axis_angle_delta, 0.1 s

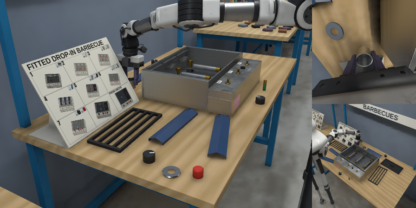R 890 64 64, 0 8 -100, -100 -4 0, 43. Base. Camera 149 1122 543, 46 -79 -42, -87 -49 -2

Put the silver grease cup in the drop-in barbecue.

position: 0.1 0.0 5.6; rotation: -0.23 0.95 0.23 0.2; gripper: 3.3
base: 0.0 0.0 0.0
